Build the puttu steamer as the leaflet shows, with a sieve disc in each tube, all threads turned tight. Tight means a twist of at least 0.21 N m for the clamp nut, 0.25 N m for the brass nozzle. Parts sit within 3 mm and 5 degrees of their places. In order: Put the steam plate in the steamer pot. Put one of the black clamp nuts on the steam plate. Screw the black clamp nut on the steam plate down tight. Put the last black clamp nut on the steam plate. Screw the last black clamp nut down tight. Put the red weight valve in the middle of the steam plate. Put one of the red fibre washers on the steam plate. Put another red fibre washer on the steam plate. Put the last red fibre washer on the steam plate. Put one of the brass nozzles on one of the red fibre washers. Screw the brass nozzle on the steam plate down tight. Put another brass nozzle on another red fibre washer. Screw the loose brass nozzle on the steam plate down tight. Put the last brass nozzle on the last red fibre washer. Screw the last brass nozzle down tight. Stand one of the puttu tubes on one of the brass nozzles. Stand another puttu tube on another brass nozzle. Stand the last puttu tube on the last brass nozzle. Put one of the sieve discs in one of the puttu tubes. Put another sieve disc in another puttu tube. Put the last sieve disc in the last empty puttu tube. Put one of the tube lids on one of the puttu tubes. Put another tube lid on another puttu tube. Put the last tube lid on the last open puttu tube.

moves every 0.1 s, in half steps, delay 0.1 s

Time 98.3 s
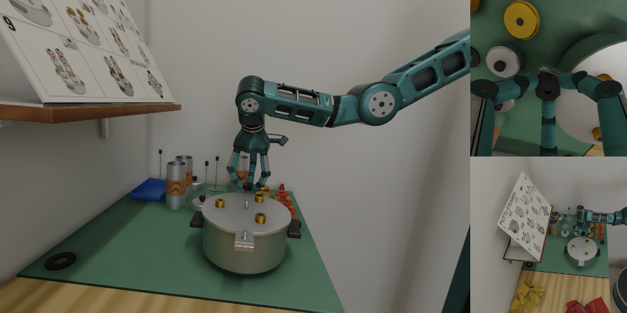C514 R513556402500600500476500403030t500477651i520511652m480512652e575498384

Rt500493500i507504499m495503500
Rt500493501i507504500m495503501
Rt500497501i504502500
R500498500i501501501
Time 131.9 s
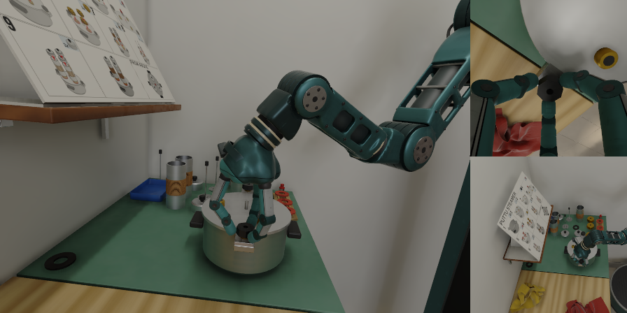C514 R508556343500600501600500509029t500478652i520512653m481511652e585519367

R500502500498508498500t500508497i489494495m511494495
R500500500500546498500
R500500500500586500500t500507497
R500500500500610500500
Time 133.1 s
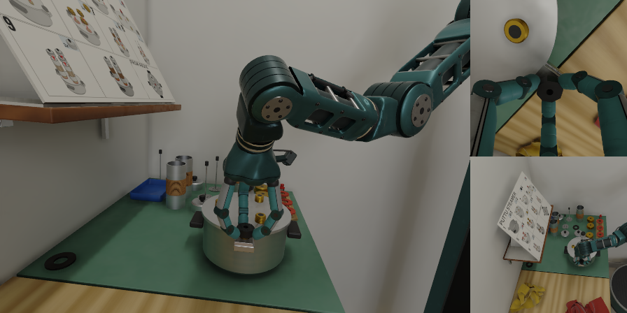C514 R508556343499600501504501400026t500479652i519511652m482510652e568500354

R500500498498490498500t500498500i501501500m498501500
R500500498500454500500t500498500i502501500m498501500
R502502498500414500500t500497500i503502500m497502500
R502500500500390500500
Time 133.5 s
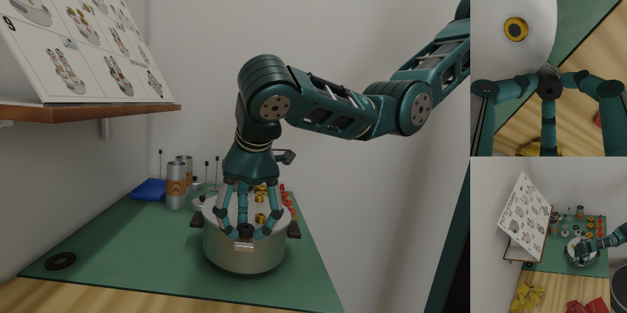C514 R508556343500600500524500403031t500476652i522512652m480511652e573505356

R502500502500386500500t500497500m497502500
R501500504500386500500
R500500502500386500500t500502500i498499500m501499501
R500500502498386500500t500504500i496498500m503498501
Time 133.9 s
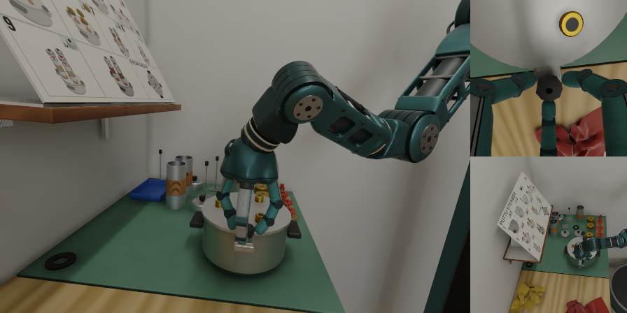C514 R508556343501600500587499450037t500473652i524514652m477513652e582515362

R500500502498394502500
R500500502498430502500t500504500i496498500m504498500
R500500500500470500500t500504500i496498500m503498500
Rt500502499i496498498m504497498
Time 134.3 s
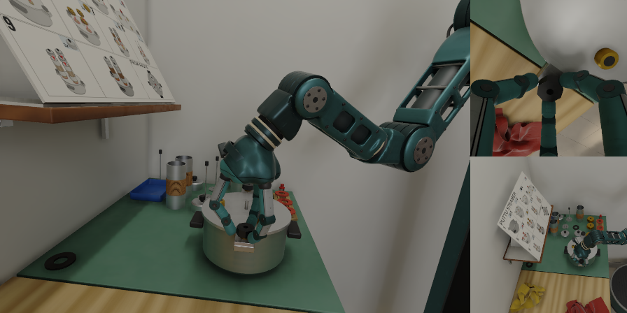C514 R508556343500600500600500509029t500478652i520512652m480511653e584518367

R500502500500508500500t500505497i491495496m509495495
R500502500500548500500t500507496i489493494m512493494
R500500500500588500500t500507497m511494495
R500500500500610500500
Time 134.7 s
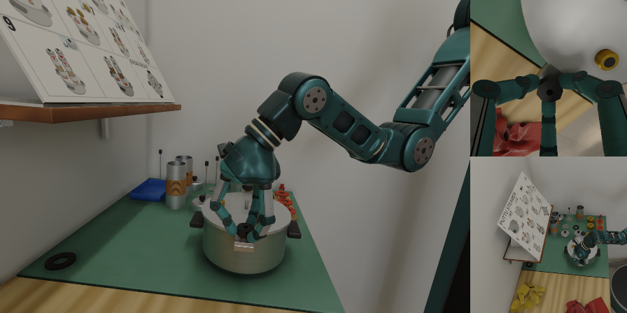C514 R508556343500600500599500489026t500479651i519511652m482510652e583517365

R500500500500614500500t500508497i488493494m512493494
R500500500502614500500t500509496i487492493m513492493
R500500498502616500500t500510496i485491493m515492493
R500498498502616500500
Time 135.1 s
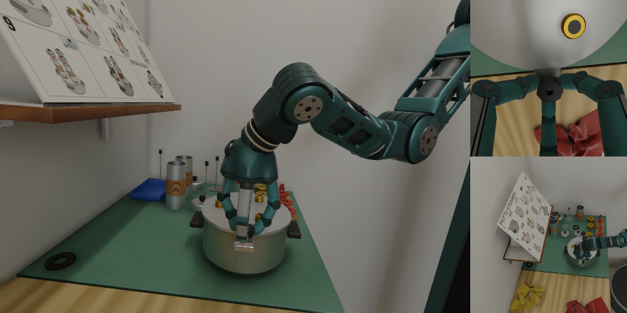C514 R508556343500600500561500421025t500480651i519511651m482510652e576509358

R500498498500608500500
R500498500500570500500
R500498498500528498500
R500498498500506498500
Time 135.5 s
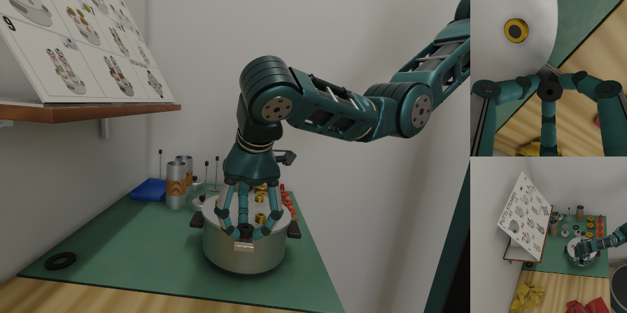C514 R508556344499600500505500400025t500480651i519511652m483510652e568500355

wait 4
Rt500505498i492495497m507496497
Rt500501500i499500500m501500500
Rt500499500i501500500m499500500
R500500498500490500500t500498500i501501500m499501500
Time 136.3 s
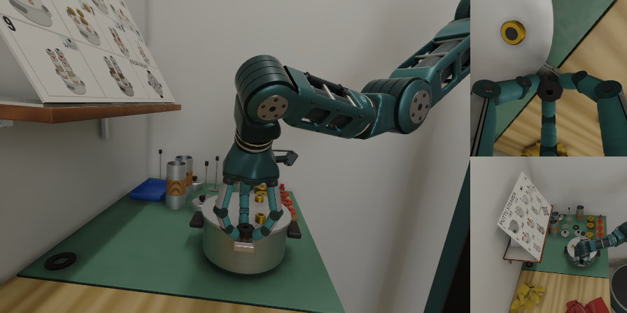C514 R508556343500600500504500400027t500479652i520511652m482510652e568499355

R502500498500454500500t500498499i502501499m498501499
R502502498500414500500t500498499i502501499m498501499
R502502500500392500500t500497500i503502500m497502500
R502500502500386500500t500497500i502501500
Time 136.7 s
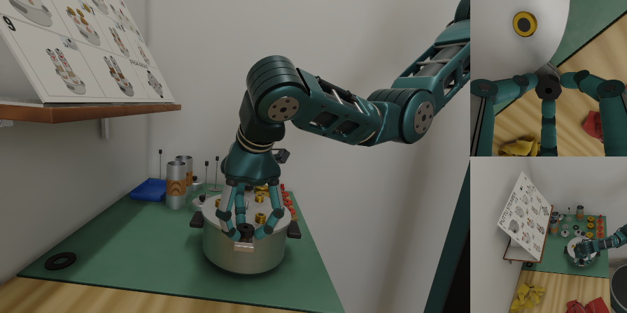C514 R508556343501600500543500410032t500476651i522513652m480511651e575508357

R501500504500386500500
R501500504500386500500t500500501i499499501m501499501
R500500502498386502500t500502501i497498501m503498501
R500500502498394502500t500503501m504498500
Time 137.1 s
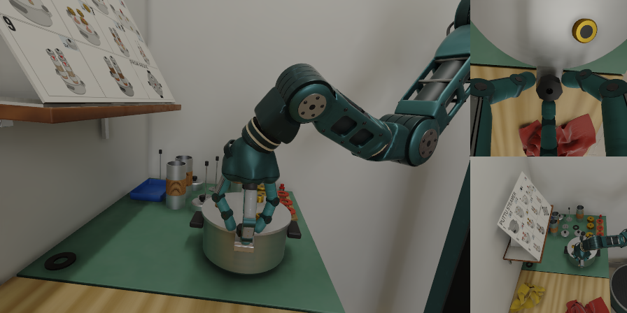C514 R508556343501600500595499469035t500474652i523513652m479512652e583517364

R500500502500430502500t500504500i495497500m504498500
R500500502500472500500t500505500
Rt500501500i497498499m503498499
R500502500500508498500t500504498i492495496m508495496
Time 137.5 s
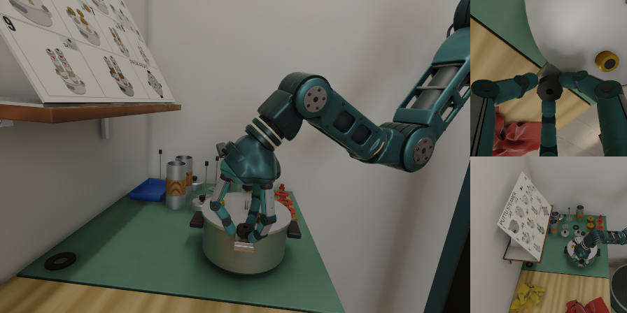C514 R508556343500600500600500510028t500478652i520511653m481511653e585519367

R500502500500546500500t500508496i487493493m514492493
R500502500500586500500t500509496i487492493m514492493
R500500500500610500500
R500500500500614500500t500509496i486492493m515491492
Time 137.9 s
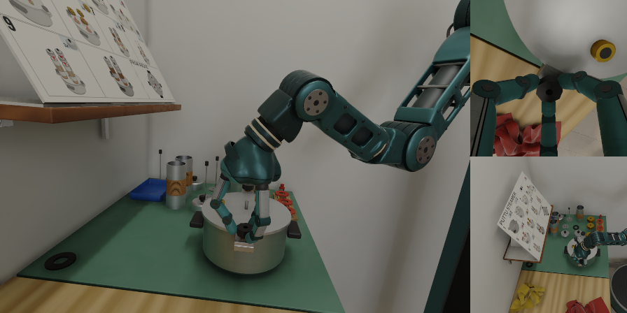C514 R508556343500600500596500470025t500479651i519511652m482510652e582516363

R500500500502616500500t500510495i485491492m516491491
R500500500502614500500
R500498498502614500500
R500498498500608500500t500507497i488493494m512493494
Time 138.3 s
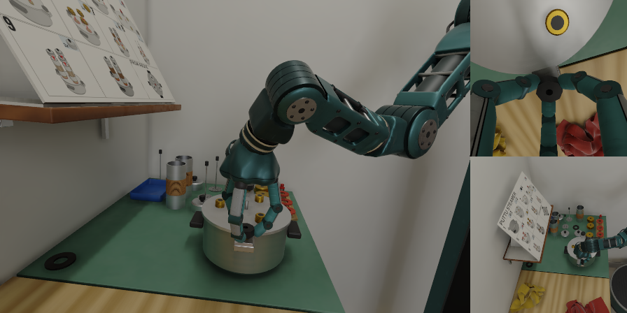C514 R508556343500600500544500410025t500479651i519511652m483510652e573506356

R500498500500570500500t500503499i496498498m504498498
R500498500500528500500t500499500i501500500m499500500
Rm499501500
R500498498500492500500t500498500i501501500m499501500
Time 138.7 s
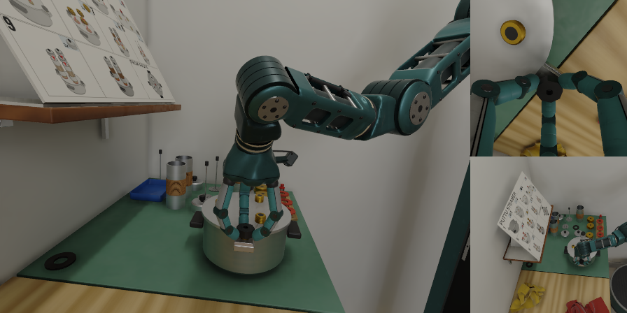C514 R508556343500600500504500400028t500478651i520511652m481511652e568500355

R500500498500454500500t500498500i502501500m498501500
R500500498500412500500t500496500i503502500m497502500
R502500500500390500500t500497500
R502500502500386500500i502501500m496502500
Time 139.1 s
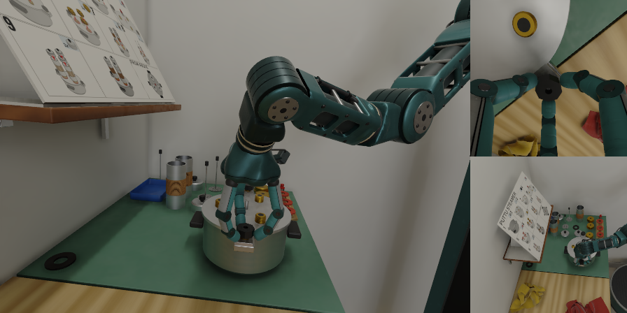C514 R508556343500600500543500410034t500475652i522513652m479512652e575508357

R501500504500386500500i502501500
R500500502500386500500t500501501i498499500m502499500
R500500502498386500500t500503501i496498500m504498500
R500502502498394502500
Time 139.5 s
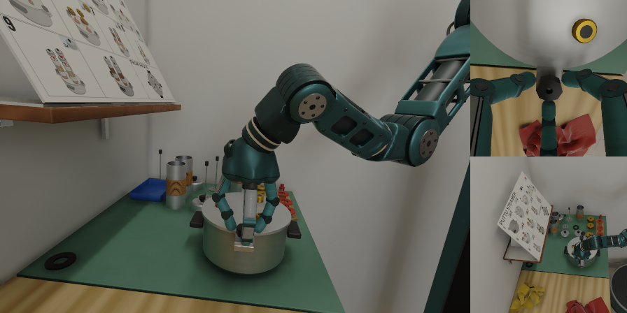C514 R508556343501600500595499469036t500474652i523513652m477513652e583517364

R498500502498432502500t500505500i496498500m504498500
R500500500500472500500t500501499i498499499m502499499
Rt500505498i493496497m506496497
R500502500500508500500t500508496i488493494m512493494
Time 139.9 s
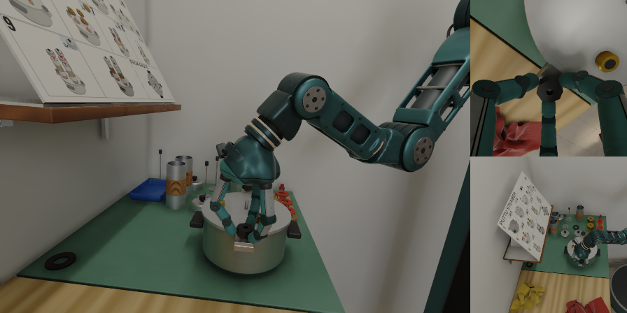C514 R508556343500600500600500510029t500478652i520512653m481511652e584518367

R500500500500546500500m511494495
R500500500500586500500
R500500500500608500500
R500498500500614500500t500507497i488493494m512493494
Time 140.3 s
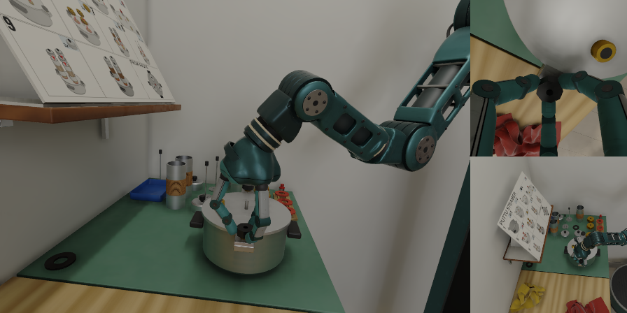C514 R508556343501600500598499480026t500480651i519511652m482510651e583517365

R500498500502616500500t500508496i486492493m513493493
R500498500502616500500t500510496i485491492m514492493
R500498498502616500500
R500498498500608500500
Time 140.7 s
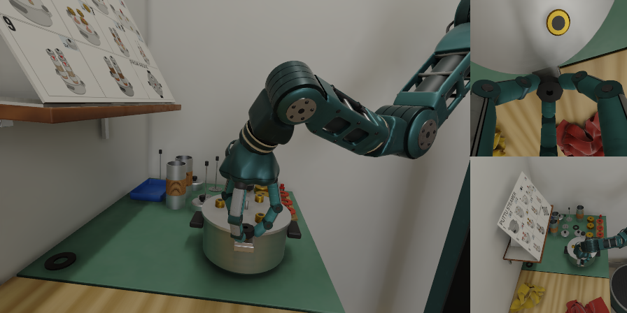C514 R508557343500600500544500410025t500480651i519511652m482510651e573506356

R500498500500570500500
R500498498500528500500
hold
hold
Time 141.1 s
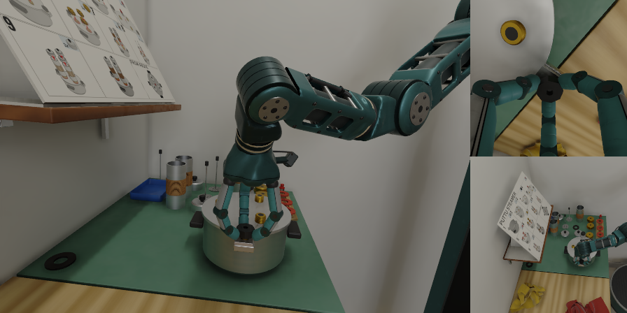C514 R508557343500600500504500400025t500480651i519511652m483510651e568500355

R500498498t500507497i488493495m511494495
R500498498500500500500t500502499i496498498m504498498
Rt500499500i501500500m499500500
R500498498500492500500t500499500m499501500
R500500498500454498500t500498500i501501500m498501500
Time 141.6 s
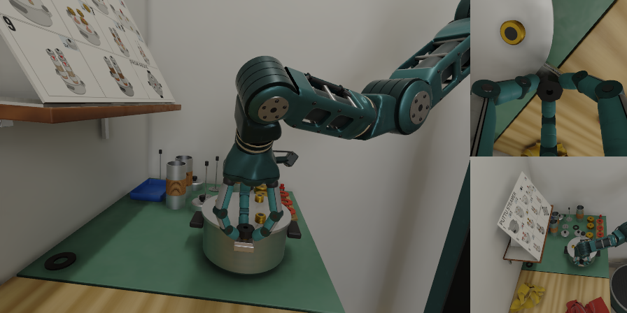C514 R508556343500600500504500400027t500479651i520511652m482510652e568500354

R502500500500412498500t500498500i502501500m498501500
R502500502500390500500t500497500i503502500m497502500
R502500502500386502500
R500500502500386500500
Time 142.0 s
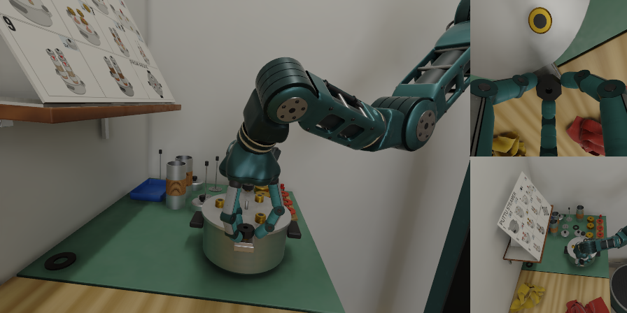C514 R508556343501600500561500420034t500475652i523513652m479512652e578511359

R500502502500386500500t500501501i498499500m501499501
R500502502498386500500t500503501i496498500m503499501
R500500502498394502500
R500498502498432502500t500505500i496498500m504498500
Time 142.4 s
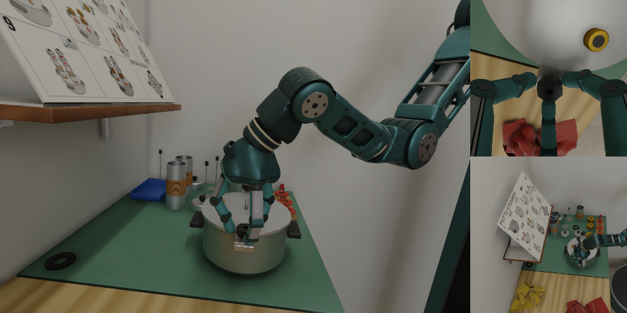C514 R508556343501600500598499479033t500475652i522513652m479512652e583517364

R500500502500472500500t500501500i498499500m501500500
Rt500503499i495497498m505497498
R500502500500508500500t500507497i491495496m510494495
R500502500500546500500t500510495i486492493m514492492
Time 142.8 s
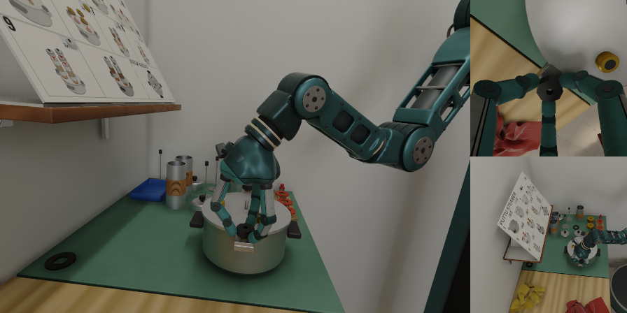C514 R508556343500600500600500509028t500479652i520511652m481511653e585518367

R500500500500586500500t500507497i489494495m511494495
R500500500500610500500
R500500500500614500500t500508496i488493494m512493494
R500500500500616500500t500509496i487492493m514492493
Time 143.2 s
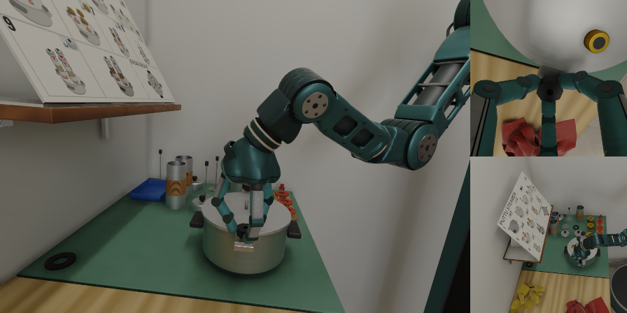C514 R508556343500600500587500452025t500480652i519511652m482510652e581514361

R500500500502616500500t500511495i485491492m515491492
R500498498502614500500
R500498498502608500500t500508497i489494495m511494495
R500498498500570500500t500503499i496498499m504498499
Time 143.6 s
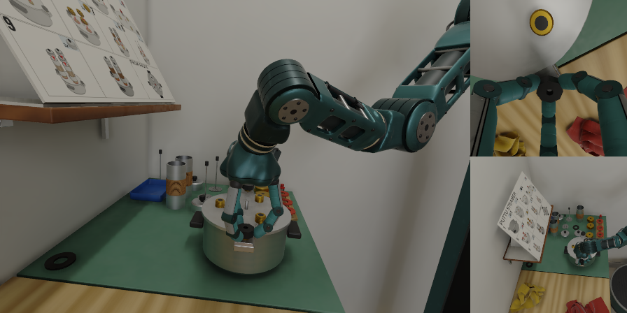C514 R508557343500600500525500403025t500480651i519511651m482510652e570502355

R500498498500528500500t500499500i501500500m499500500
Rt500499500m499501500
R500500498500490498500t500498500i501501500m498501500
R500500498498454498500t500498500i502501500m498501500
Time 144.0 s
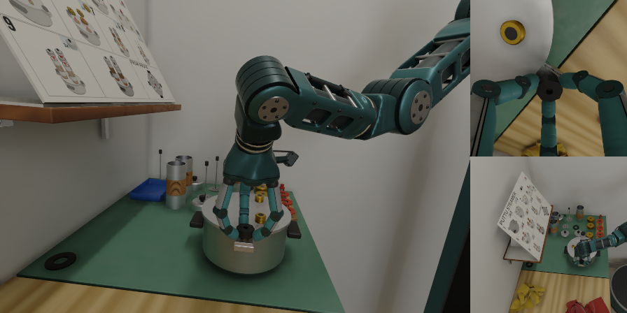C514 R508556343500600500504500400029t500478652i520512652m481511652e568500354

R500500500498414500500t500497500i503502500m497502500
R502500502500390500500t500497499
R502500502500386502500i501501500
R502500502500386502500t500499500m498501500
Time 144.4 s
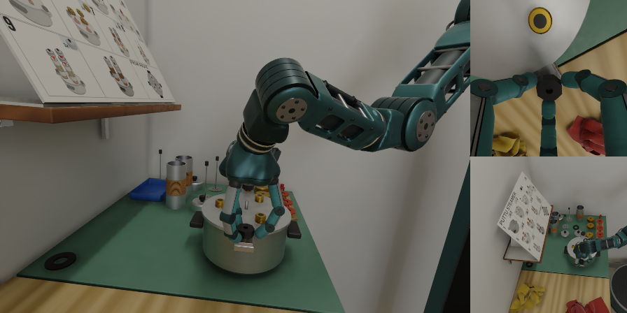C514 R508556343501600500560499420035t500474652i523513652m478513652e578511359

R500502502500386500500t500501501i498499500m502499500
R498500502500386500500t500502501i496498500m504498500
R498500502498394500500t500503500
R500500502498430502500t500504500i496498500m504498500
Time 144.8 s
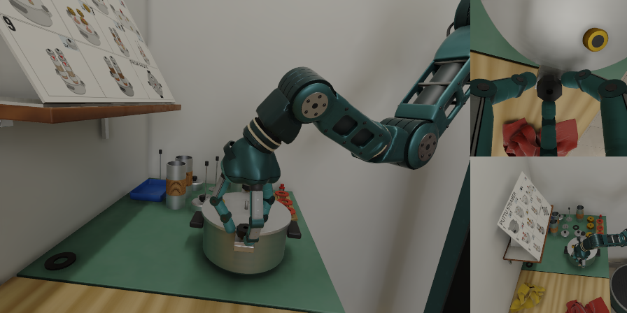C514 R508556343501600500599499488032t500475652i521512652m480512652e584518366

R500500500500470502500t500504500i496498500
Rt500502499i496498498m504498498
R500502500500508500500t500505497i491495495m509495495
R500502502498546498500t500506496i489494494m511493494
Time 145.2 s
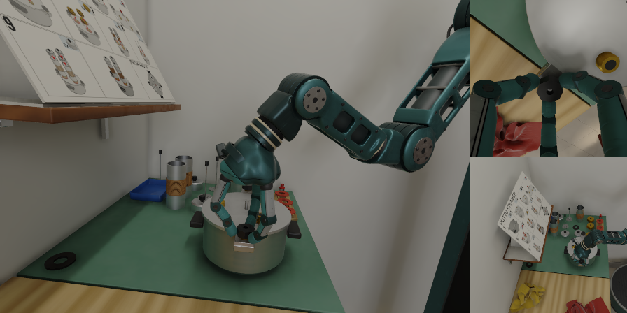C514 R508556343500600501600500510028t500479652i520512652m481511652e585519367

R500500502500586498500t500506497
R500500500500610500500
R500498500502616500500t500507498i488493495m512493495
R500498500502616500500t500508497i487492494m514492494
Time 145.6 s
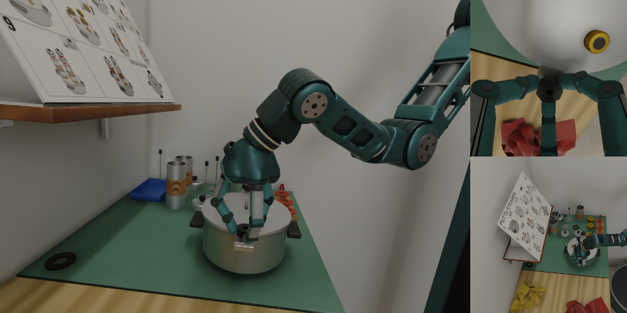C514 R508557343500600499588499452026t500479651i519511651m482510651e581514361

R500498500502616500500t500509496i486492493m514492493
R500498498500614500500
R500498498500606500500
R500498500502570500500
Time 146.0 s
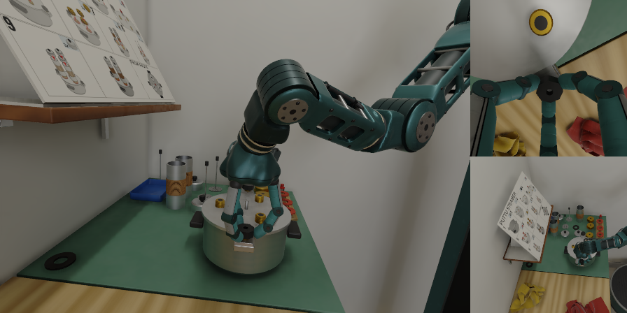C514 R508557343500600499525499403025t500480651i519511652m482510652e570502355

Ri486491493
hold
hold
hold
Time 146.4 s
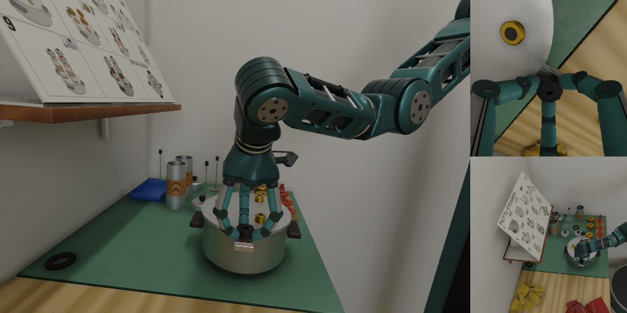C514 R508557343500600500504500400025t500480651i519511652m482510652e568499354

hold
R500496498
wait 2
Rt500504499i493495497m507496497
Rt500501500i499500500m500500501
Rt500499500i501500500m499500500
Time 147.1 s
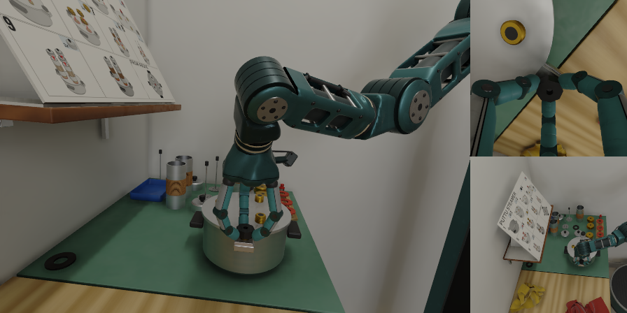C514 R508556343500600500504500400026t500479651i519511652m482510652e568499354

R500498498500492500500t500499500i501501500m499501500
R500500498498454500500t500498499i501501499m498501499
R502502498498414500500t500498499i502501499m497502499
R502502502500392500500t500498499i502501499
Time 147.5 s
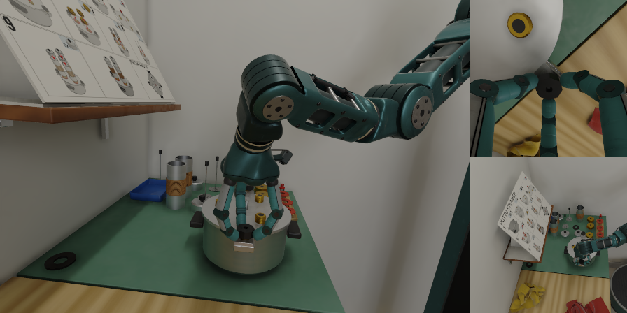C514 R508556343501600499534499406031t500476651i521512652m480512652e573505356

R502500502500386502500i502501500m498501500
R500500502500384502500
R500500502500384500500t500499502i500500501m500500501
R500500502500386500500t500501502i498499501m502499501
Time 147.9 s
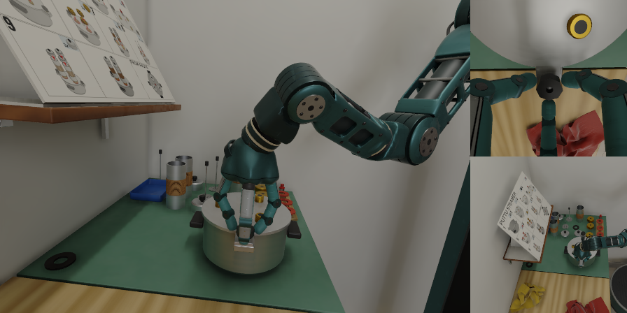C514 R508556343501600500592499460035t500475651i523513652m478513652e582515362

R500502502500396502500i497498501
R500502502500432502500t500504500i496498500m504498500
R500500502500470500500t500505500i496497500m504498500
Rt500502499i497498499m502499499
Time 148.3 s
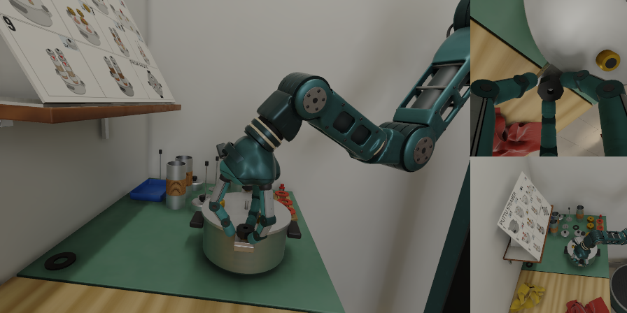C514 R508556343500600501600500509030t500477652i521512653m480511652e584518367

R500500500498508500500t500505497i492495496m507496496
R500502500500548500500t500508496i486492493m513492493
R500500500500588500500t500510495i484491491m516491492
R500500500500610500500t500508497i487493494m512493494
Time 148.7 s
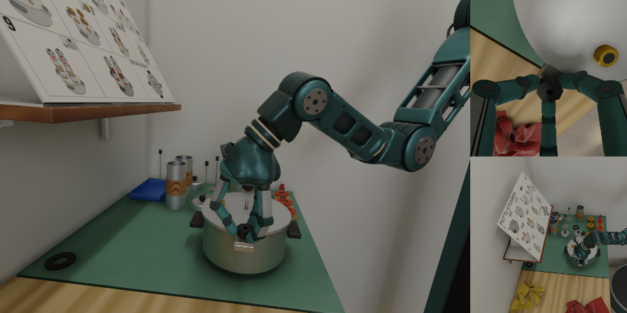C514 R508556343500600500598500480025t500480651i519511652m482510651e584517365

R500498500500614500500t500509496i486492493m513492493
R500498498502614500500i485491492m514492493
R500498498502616500500
R500498498500616500500
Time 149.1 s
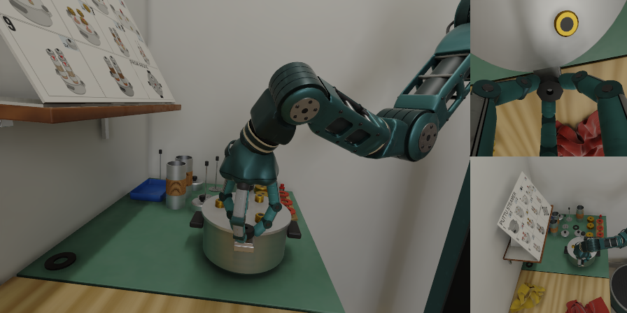C514 R508557343500600500553500415025t500480651i519511652m482510651e576509357

R500498498500608500500t500507497i489493495m510494495
R500498498500570500500t500502499i496498498m504498498
R500498498500528498500t500499500i501500500m499500500
Rt500499500m499501500
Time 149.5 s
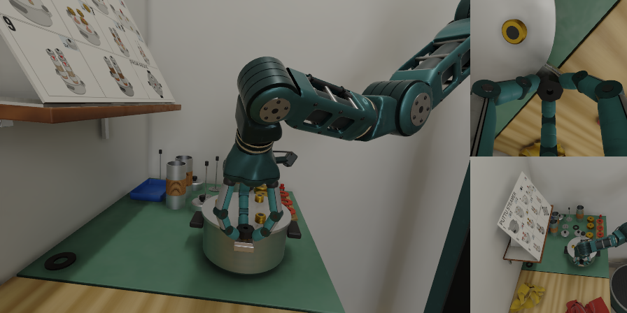C514 R508556343500600500504500400027t500479651i520512652m482510652e568500355

R502498498500490498500t500498500i501501500m498501500
R502500498500454500500t500498500i502501500m498501500
R502502498500414500500t500497500i503502500m497502500
R502500500500390500500i502501500m498501500
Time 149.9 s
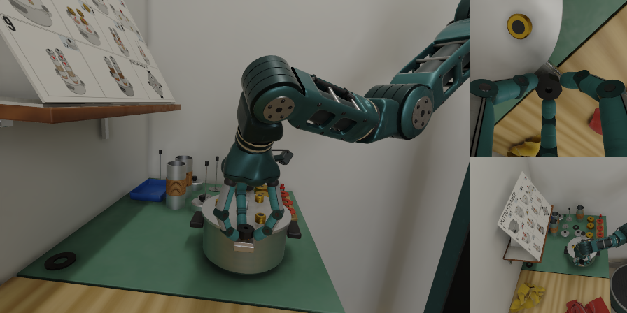C514 R508556343500600500534500406032t500476651i522513652m480512652e573505356

R500500502500386500500
R500500502500386500500
R500500502498386500500t500500501i498499500m501500501
R500500502498384500500t500503501i496498500m503498501
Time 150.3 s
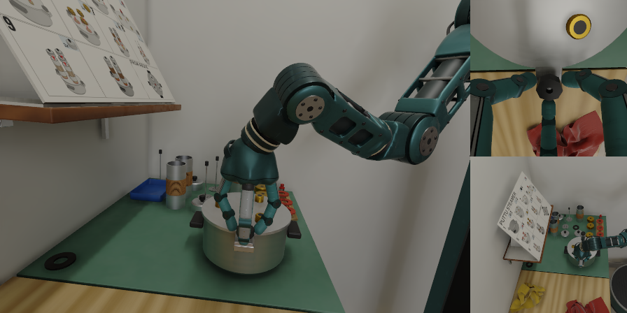C514 R508556343501600500591499460035t500475652i523513652m479512652e582515362

R500500502500392502500
R500500502500430502500t500504500i496498500m504498500
R500500500498472500500t500501499i498499499m502499499
Rt500504498i493496497m507496497
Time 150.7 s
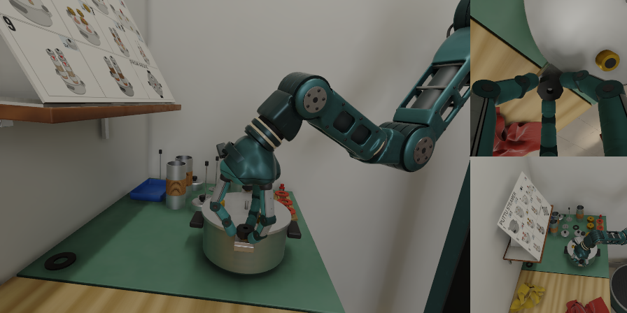C514 R508556343500600501600500510029t500478652i521512653m481511653e584518367

R498502500500508500500t500509496i487492493m513492493
R498502502500546500500t500507497i489493494m511494494
R500500502500586500500i489494495
R500500500500610500500i489493495m511494495
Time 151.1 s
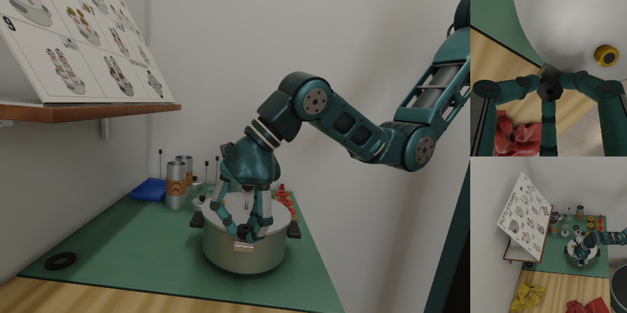C514 R508556343500600499598500481025t500480651i519511652m482510652e584517365

R500500500502616500500t500507497i487493494m513493494
R500500500502616500500t500509496i486492493m514492493
R500498500500616500500i485491493m515492492
R500498498500616500500
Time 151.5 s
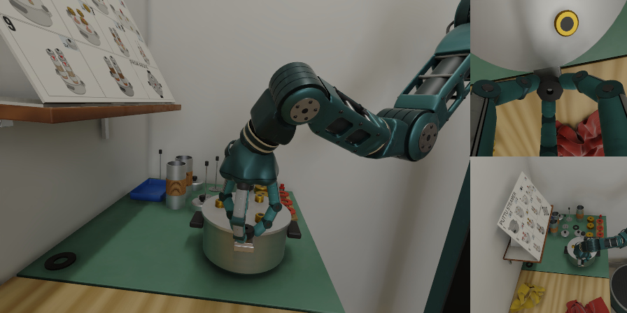C514 R508557343500600499553500415025t500480651i519511652m483510652e576509358

R500498498502608500500
R502498498502568500500
R502498498500528500500
hold
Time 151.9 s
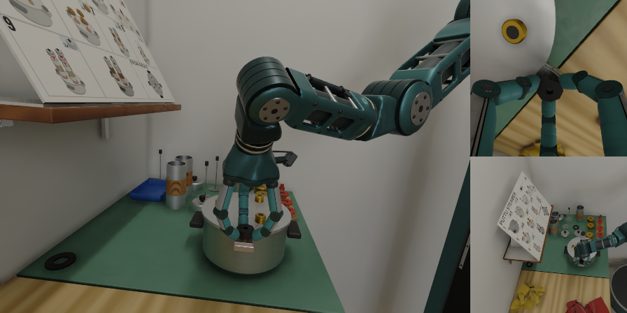C514 R508557343500600501504501400025t500480651i519511652m483510651e568500354

hold
Rt500507497i489494495m511494495
Rt500502499i496498498m504498498
Rt500499500i501500500m499500500
R500498498498490500500t500499500i501501500
R500500498498452500500t500498500i501501500m499501500
